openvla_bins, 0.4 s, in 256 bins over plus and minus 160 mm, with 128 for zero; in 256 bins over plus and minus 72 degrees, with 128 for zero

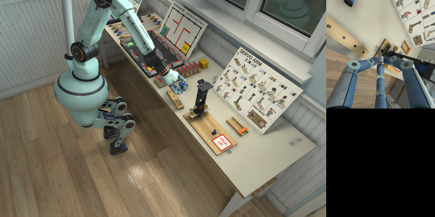R 98 -97 1214, 57 59 57, 54 25 -80, 9, tips 0 -15 146, 14 8 146, -6 3 143. Base. Camera 1734, 2 -66 -75

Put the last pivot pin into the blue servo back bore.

147 150 69 177 156 132 0 128 128 128 128 128 128 128 128 128 128 128 128
